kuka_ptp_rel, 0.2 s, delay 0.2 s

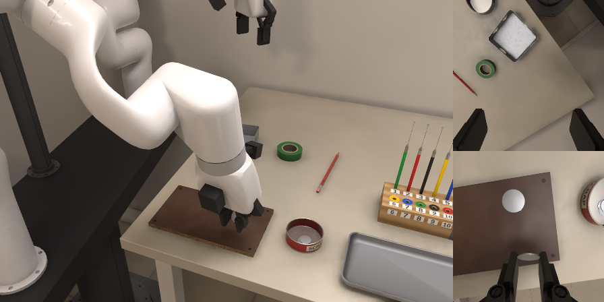R joints 105 10 -102 128 29 52 -87, 513 -249 70, 7 22 -97, 96 -29 0, 24. L joints 19 -8 2 100 1 87 -117, 463 164 270, 0 -1 -100, -66 75 -1, 89. Camera 636 -772 566, -21 81 -55, 97 24 -1

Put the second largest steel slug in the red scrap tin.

R: PTP_REL {A1 9.49, A2 -9.67, A3 -8.02, A4 -4.64, A5 -6.20, A6 -3.86, A7 6.47}
R: GRIP(17.9)
